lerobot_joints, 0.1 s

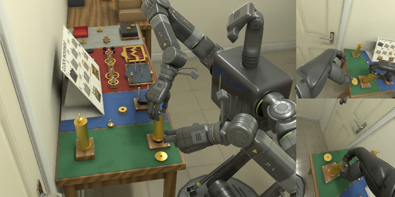R joints -39 145 67 131 85 -54 71, 374 -43 155, 2 0 -100, 87 49 2, 37, tips 14 20 124, 24 71 125, 6 73 125, -10 43 56, -22 42 51. L joints 75 71 -35 123 100 -64 68, 413 175 262, -4 -77 -64, -100 5 0, 56, tips 15 -11 124, 23 -82 126, 6 -83 125, -10 -40 66, -21 -39 60. Torso joints 239. Base. Camera 795 825 969, -31 -73 -61, -92 40 0
{"right_j1.pos": -38.5, "right_j2.pos": 145.1, "right_j3.pos": 67.0, "right_j4.pos": 130.9, "right_j5.pos": 85.3, "right_j6.pos": -54.3, "right_j7.pos": 71.4, "right_grip.pos": 38, "right_thumb_x.pos": 14.4, "right_thumb_y.pos": 20.0, "right_thumb_z.pos": 124.4, "right_index_x.pos": 24.4, "right_index_y.pos": 70.8, "right_index_z.pos": 125.3, "right_middle_x.pos": 5.6, "right_middle_y.pos": 73.0, "right_middle_z.pos": 125.4, "right_ring_x.pos": -10.0, "right_ring_y.pos": 42.8, "right_ring_z.pos": 56.2, "right_little_x.pos": -21.7, "right_little_y.pos": 41.6, "right_little_z.pos": 51.3, "left_j1.pos": 74.7, "left_j2.pos": 70.9, "left_j3.pos": -35.4, "left_j4.pos": 123.3, "left_j5.pos": 100.1, "left_j6.pos": -63.8, "left_j7.pos": 68.5, "left_grip.pos": 59, "left_thumb_x.pos": 14.9, "left_thumb_y.pos": -11.0, "left_thumb_z.pos": 124.4, "left_index_x.pos": 23.4, "left_index_y.pos": -82.3, "left_index_z.pos": 125.8, "left_middle_x.pos": 6.1, "left_middle_y.pos": -82.7, "left_middle_z.pos": 125.2, "left_ring_x.pos": -9.8, "left_ring_y.pos": -40.2, "left_ring_z.pos": 65.9, "left_little_x.pos": -21.1, "left_little_y.pos": -39.5, "left_little_z.pos": 59.6, "t1.pos": 239.0, "forward.pos": 0.0, "left.pos": 0.0, "turn_left.pos": 0.0}

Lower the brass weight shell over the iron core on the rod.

{"right_j1.pos": -38.0, "right_j2.pos": 145.3, "right_j3.pos": 67.3, "right_j4.pos": 130.4, "right_j5.pos": 86.6, "right_j6.pos": -54.8, "right_j7.pos": 70.4, "right_grip.pos": 23, "right_thumb_x.pos": 16.1, "right_thumb_y.pos": 35.0, "right_thumb_z.pos": 121.4, "right_index_x.pos": 22.6, "right_index_y.pos": 63.8, "right_index_z.pos": 124.3, "right_middle_x.pos": 6.3, "right_middle_y.pos": 65.5, "right_middle_z.pos": 123.2, "right_ring_x.pos": -10.3, "right_ring_y.pos": 42.4, "right_ring_z.pos": 55.8, "right_little_x.pos": -21.1, "right_little_y.pos": 40.7, "right_little_z.pos": 52.0, "left_j1.pos": 74.8, "left_j2.pos": 70.9, "left_j3.pos": -35.3, "left_j4.pos": 123.3, "left_j5.pos": 100.1, "left_j6.pos": -63.8, "left_j7.pos": 68.5, "left_grip.pos": 59, "left_thumb_x.pos": 14.9, "left_thumb_y.pos": -10.8, "left_thumb_z.pos": 124.4, "left_index_x.pos": 23.4, "left_index_y.pos": -82.1, "left_index_z.pos": 125.8, "left_middle_x.pos": 6.0, "left_middle_y.pos": -82.0, "left_middle_z.pos": 125.3, "left_ring_x.pos": -9.8, "left_ring_y.pos": -40.5, "left_ring_z.pos": 65.6, "left_little_x.pos": -20.9, "left_little_y.pos": -39.5, "left_little_z.pos": 59.7, "t1.pos": 238.9, "forward.pos": 0.0, "left.pos": 0.1, "turn_left.pos": 0.0}
